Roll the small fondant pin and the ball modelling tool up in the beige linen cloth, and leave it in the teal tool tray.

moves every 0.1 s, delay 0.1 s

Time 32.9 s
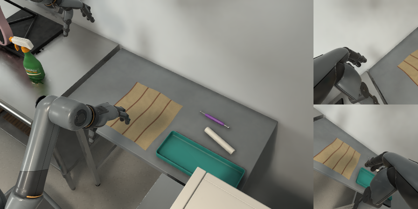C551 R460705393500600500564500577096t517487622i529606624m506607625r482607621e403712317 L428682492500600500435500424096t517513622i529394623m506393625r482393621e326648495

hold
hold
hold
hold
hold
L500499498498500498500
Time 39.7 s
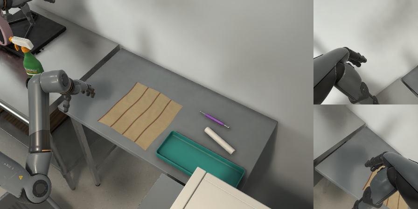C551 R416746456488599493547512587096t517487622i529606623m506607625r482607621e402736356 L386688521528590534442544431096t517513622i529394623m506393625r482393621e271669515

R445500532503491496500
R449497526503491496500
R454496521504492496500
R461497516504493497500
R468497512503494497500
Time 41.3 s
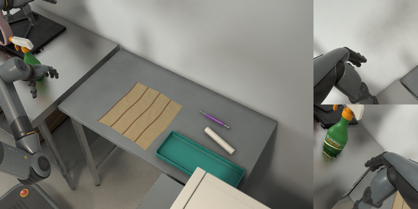C551 R381744473500600500531500595096t517487622i529606623m506607625r482607621e398739374 L389688519529590533440544433096t517513622i529394623m506393625r482393621e274669515

B500500453
R501500499 B500500446
B500500439
B500500433
L501500499 B500500428
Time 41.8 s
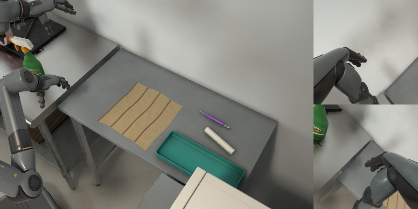C551 R395744458500600500548500588096t517487622i529606623m506607625r482607621e393739357 L411688502535590527429544445096t517513622i529394623m506393625r482393621e298669520

R501500499 B500500424
B500500421
B500500419
B500500418
B500500418
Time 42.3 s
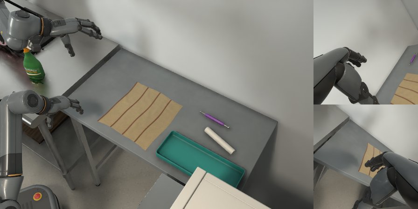C551 R412744427500600500573500569096t517487622i529606623m506607625r482607621e377739330 L441688464541590515415544470096t517513622i529394623m506393625r482393621e343669515

B500500419
B500500422
B500500426
B500500431
B500500437
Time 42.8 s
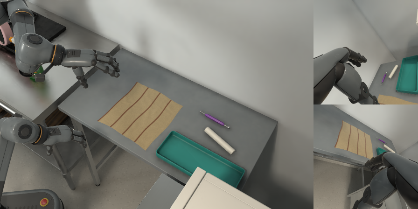C551 R418744398500600500588500547096t517487622i529606623m506607625r482607621e361739316 L456688426544590503410544493096t517513622i529394623m506393625r482393621e371669504

B500500444
B500500451
B500500459
B500500468
R500500501 L499499502 B500500478
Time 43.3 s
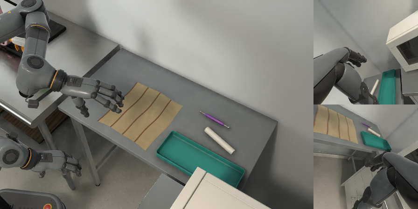C551 R417744375500600500596500528096t517487622i529606623m506607625r482607621e345739307 L460688395544590494411544512096t517513622i529394623m506393625r482393621e393669488

R500500502 B500500487
L500500502 B501500495
B508500500
B519500501
B531500501
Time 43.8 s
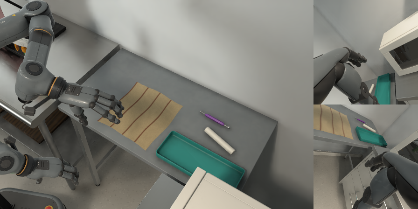C551 R417744371500600500597500524096t517487622i529606623m506607625r482607621e342740305 L460687388544590492412544516096t517513622i529394623m506393625r482393621e398669484

R505502499 B541500501
B550500500
B556500500
B561500500
B563500500
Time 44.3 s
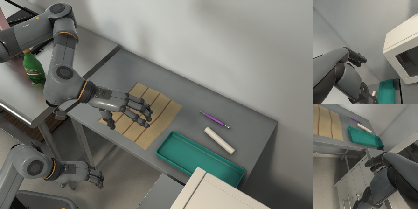C551 R444744366500600500597500524096t517487622i529606623m506607625r482607621e372739300 L487688384543590492412544516096t517513622i529394623m506393625r482393621e428669479

B563500500
B561500500
B556500500
L498499501 B548500500
B539500500
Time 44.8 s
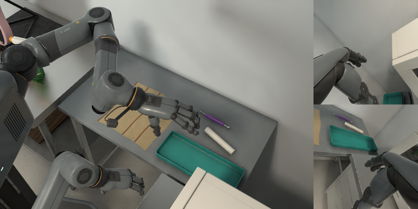C551 R477744360500600500597500524096t517487622i529606623m506607625r482607621e403739294 L520688378543590492411544516096t517513622i529394623m506393625r482393621e458669474

B529500500
B517500500
B506500501
B501500506
B499500515
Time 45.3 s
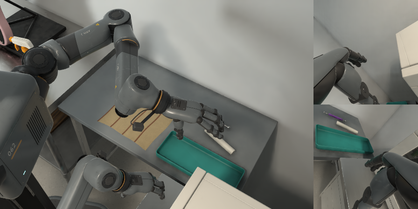C551 R487744359500600500597500524096t517487622i529606623m506607625r482607621e411739293 L530688376543590492411544516096t517513622i529394623m506393625r482393621e466669473

B499500525
B500500534
R501500502 L502501502 B501500542
B500500550
B500500557
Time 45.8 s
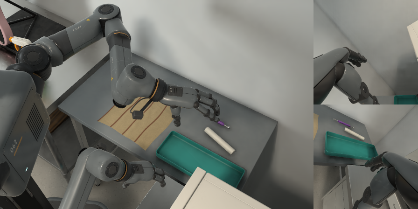C551 R488744372500600500594500535096t517487622i529606623m506607625r482607621e423740298 L529688394544590498410544505096t517513622i529394623m506393625r482393621e453669484

B500500563
R499500501500499500500 L499499501 B500500568
L500500501 B500500573
B500500577
B500500580
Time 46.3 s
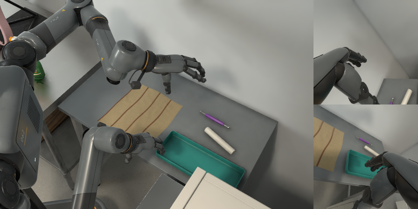C551 R486744396500600500583500556096t517487622i529606623m506607625r482607621e438739309 L522688427543590507411544485096t517513622i529394623m506393625r482393621e430669497

B500500582
B500500583
L499500500 B500500583
B500500581
B500500579
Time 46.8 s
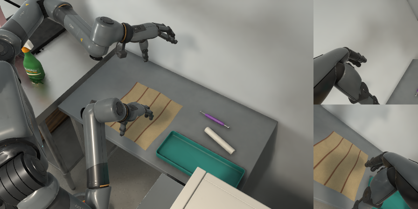C551 R474744431500600500560500580096t517487622i529606623m506607625r482607621e458739335 L497688472539590521421544457096t517513622i529394623m506393625r482393621e383669508

B500500575
B500500571
B500500565
B500500559
L501499499 B500500552
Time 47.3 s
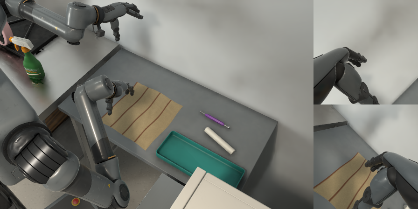C551 R456744455500600500537500593096t517487622i529606623m506607625r482607621e467739357 L467688501532590531436544437096t517513622i529394623m506393625r482393621e350669505

B500500544
R501500499 B500500535
L501500499 B500500527
B500500518
B500500509
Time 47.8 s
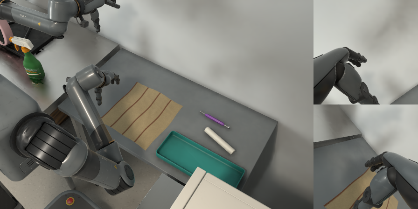C551 R445744465500600500523500597096t517487622i529606623m506607625r482607621e469739368 L449688512527590535445544429096t517513622i529394623m506393625r482393621e334669500

R501500499500501500500 L502500499
hold
hold
hold
L499500500
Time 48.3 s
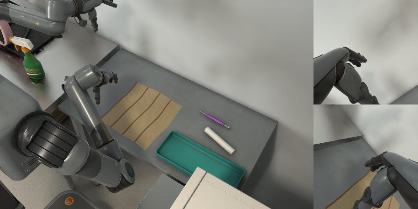C551 R444744465500600500523500597096t517487622i529606623m506607625r482607621e469740368 L449688512527590535446544428096t517513622i529394623m506393625r482393621e334669500

hold
hold
R502499499
R510497496499500500500t500506502i499494501m500494500r501494500
R522494493498501501500t500511502i499489501m500488500r501488500
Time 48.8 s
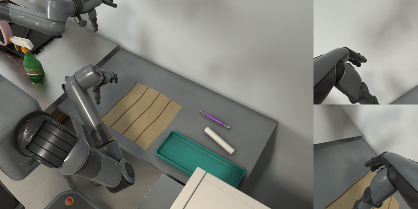C551 R445744465500600500523500597096t517487622i529606624m506607625r482606621e469739368 L449688512527590535446544428096t517513622i529394623m506393625r482393621e334669500

R536490488496502501500t500512501i499489501m500488500r501488500
R548487484495502501500t500512500i499488500m500488500r501489500
R555486482494502502500t500510500i499488500m500488500r501488500
R557485482494503502500t500511500i499489500m500489500r501489500
R558486482494503502500t500509500i500497500m500498500r500494500
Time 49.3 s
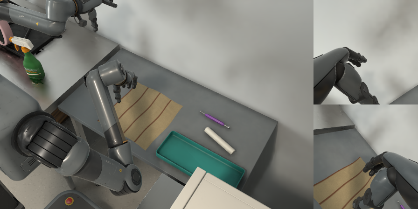C551 R472737456497599491527510596060t517507624i527584625m506585625r484585621e476735363 L449688512527590535446544429096t517513622i529394623m506393625r482393621e334669500

R558488481494503501500t500500499i500499500m500499500r500499500
R558493481494503501500t500499500m500499500r500499500
R558498481495503501500t500511499i499492499m500495499
R558504480498507500500t500502500i500498500m500498500
R558509480501511498500t500507500i500497500m500497500
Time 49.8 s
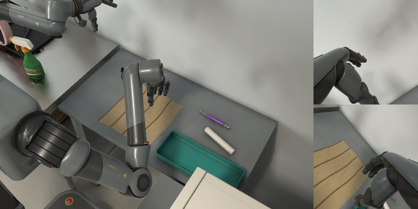C551 R503735446493598482533519592047t517516623i526579624m506582624r484582621e483730358 L449688512527590535446544428096t517513622i529394623m506393625r482393621e334669500

R556515480503513497500t500496500i500503500m500500501
R554519480504515496500
R553524481505515496500m500501500
R552528481505514496500
R552529482505514495500
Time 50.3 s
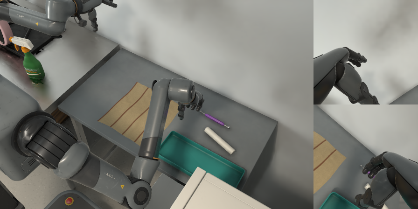C551 R533746436494599491557510582053t517512623i527581624m506582625r484582621e482730349 L449688512527590535446544428096t517513622i529394623m506393625r482393621e334669500

R551529482504515495500
R547528483504514496500
R543525485504512497500
R531518489503509497500
R519511494502506497500
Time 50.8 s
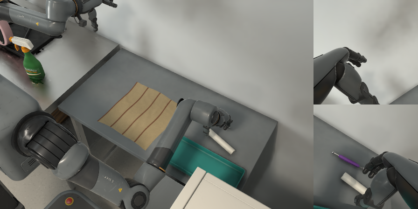C551 R557759427498600499575502566053t517512623i527581624m506582625r484582621e481731348 L449688512527590535446544428096t517513622i529394623m506393625r482393621e334669500

R509506498
hold
hold
R499500500
hold
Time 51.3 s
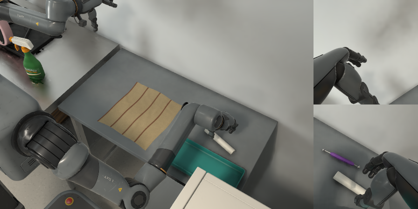C551 R560761427500600500576500565053t517512623i527581624m506582625r484582621e481731348 L449688512527590535446544428096t517513622i529394623m506393625r482393621e334669500

hold
R503512503
R505523505501500500500
R504528505
R503526503
R501521501
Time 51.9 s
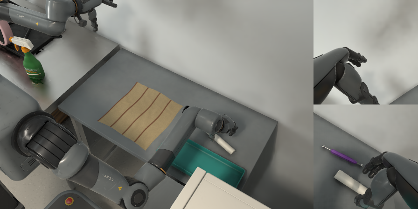C551 R561769428500600500576500565053t517512623i527581624m506582625r484582621e480732350 L449688512527590535446544428096t517513622i529394623m506393625r482393621e334669500

R500515500
R500512499
R500510500
R500507500
hold
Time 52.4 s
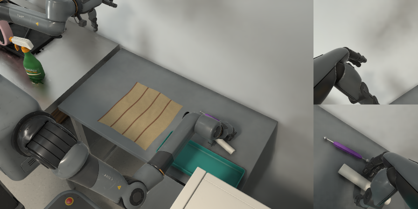C551 R562778429500600501576500565053t517512623i527581624m506582625r484582621e478733351 L449688512527590535446544428096t517513622i529394623m506393625r482393621e334669500

hold
hold
R499501500
R499503500
R500503500
hold
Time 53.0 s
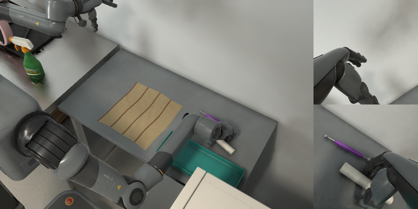C551 R561779429500600501576500565053t517512623i527581624m506582625r484582621e478734351 L449688512527590535446544428096t517513622i529394623m506393625r482393621e334669500

hold
R500503500
R500505500
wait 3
R500501499t500506500i499494500m500495500r501494500
R500498499t500512500i499489500m500489500r501489500
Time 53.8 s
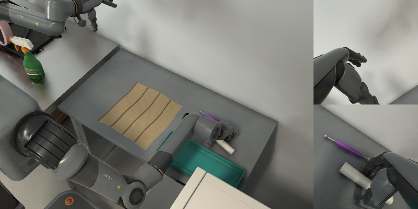C551 R561779428500600501576500565051t517513623i527580625m506581624r484581621e478733352 L448688512527590535446544428096t517513622i529394623m506393625r482393621e334669500

Rt500512500i499488500m500488500r501488500
R500498500t500510500i499488500m500488500r501488500
Rt500509500i499490500m500490500
Rt500508500i500495500m500495500r501494500
Rt500499500i500499500m500500499r501494500
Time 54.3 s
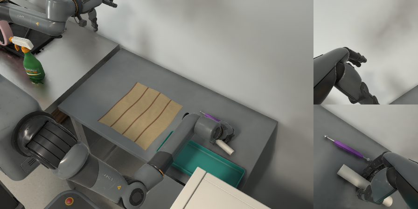C551 R561778428500600501576500565022t517526624i525564625m506565625r486565621e478733351 L449688512527590535446544428096t517513622i529394623m506393625r482393621e334669500

Rt501503499i500498499m500500499r500498499
Rt501509497i500495498m500498499r500497499
Rt501512497i500494498m500497499r500497499
Rr500497499
R500497500t500512497i499492498m500496499
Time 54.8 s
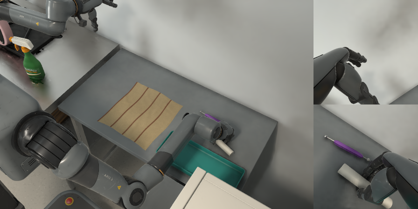C551 R562778428500600501576500565020t518527623i525564624m506564624r486563621e478733351 L449688512527590535446544428096t517513622i529394623m506393625r482393621e334669500

R500487500
R499476501
R492469505
R483467511500499500500
R469472519500498500500
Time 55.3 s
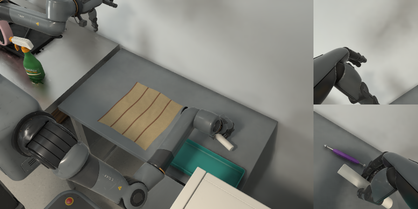C551 R558766431500600501576499565020t517527623i525563624m506563624r486562621e479733350 L449688512527590535446544428096t517513622i529394623m506393625r482393621e334669500

R456480527500498500500
R450491532499496500500
R448499534499495500500
R447503534500495500500
R447504534500495501500
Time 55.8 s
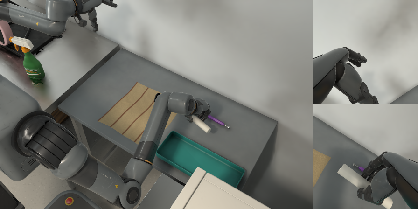C551 R535761445501600500572499570020t517527623i525563624m506563624r486562621e474737353 L449688512527590535446544428096t517513622i529394623m506393625r482393621e334669500

R448504534500494501500
R448504534500494500500
R447504533500494500500
R447504533500495501500
R450504532500495501500
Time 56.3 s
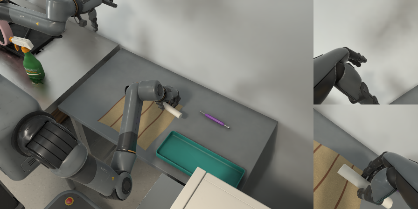C551 R506763464500600500564500577020t517527623i525563624m506563624r486562621e466741361 L449688512527590535446544428096t517513622i529394623m506393625r482393621e334669500

R455503529500495500500
R466502521501496500500
R479501513
R491501505500499500500
R497500501
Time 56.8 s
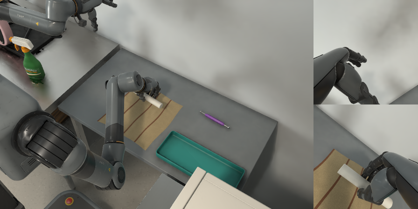C551 R487765476500600500559499581020t517527623i525563624m506563624r486562621e461743370 L449688512527590535446544428096t517513622i529394623m506393625r482393621e334669500

R500500500
hold
R501501501
R505506506500498501500
R509512510500496501500
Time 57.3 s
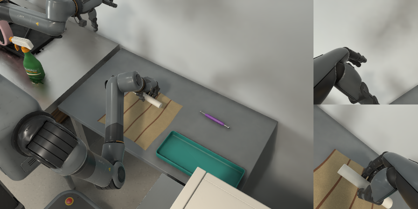C551 R488765476500600500559500581020t517527623i525563624m506563624r486562621e461743370 L449688512527590535446544428096t517513622i529394623m506393625r482393621e334669500

R508518509
R505520505500499500500
R501518502
R500515499e501500497
R500512499
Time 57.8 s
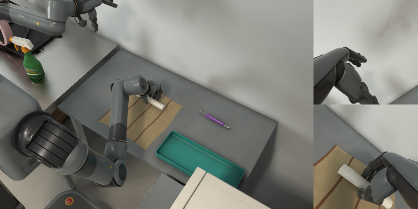C551 R490775479499600500556500583020t517527623i525563624m506563624r486562621e462742372 L449688512527590535446544428096t517513622i529394623m506393625r482393621e334669500

R500511499
R499506500
R500502500
hold
hold
R500500500r500499500
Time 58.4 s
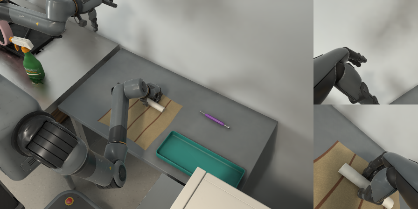C551 R490778479499600500556500583019t517527623i525563624m506563624r486562621e461742371 L449688512527590535446544428096t517513622i529394623m506393625r482393621e334669500

R500499500t501507498i500498499m500501500r500502500
Rt500498500i501507500m500508501r500505500
R500497500t500491500i501512500m500513500r499510500
R500487500t500489500i501512500m500511500r499511500
R501476499m500506500r499509500
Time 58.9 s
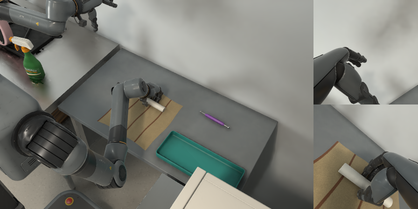C551 R490777479499600500556500583034t517522623i526572624m506573624r485570621e462742371 L449688512527590535446544428096t517513622i529394623m506393625r482393621e334669500

R508470497t500497500i500503500
R518469494
R534473488
R548479483499501500500
R555489480
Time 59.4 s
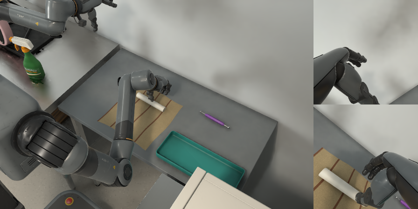C551 R501762475500600500556500583043t517517623i526577624m506576624r485577621e467740372 L448688512527590535446544428096t517513622i529394623m506393625r482393621e334669500

R557497479500501500500
R558501479500502500500
R558502479500502500500
R557502479500502499500
R557502479501502499500
